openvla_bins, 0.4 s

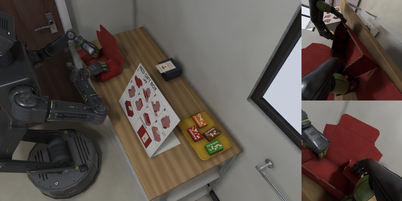R -331 -189 1539, 12 18 98, 65 -75 6, 76, tips 14 0 124, 21 91 126, 3 91 125, -12 86 121, -28 88 109. L -380 -314 1693, 40 21 89, -66 -61 44, 0, tips 14 -42 124, 16 -54 125, 7 -45 62, -10 -43 56, -22 -42 51. Base. Camera 1188, 3 -61 -79

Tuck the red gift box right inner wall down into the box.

128 128 128 134 122 130 189 128 127 128 128 128 128 128 128 128 128 128 128 128 128 128 121 122 131 114 116 136 0 129 129 128 128 128 127 128 128 128 128 128 128 128 128 128 128 128 128
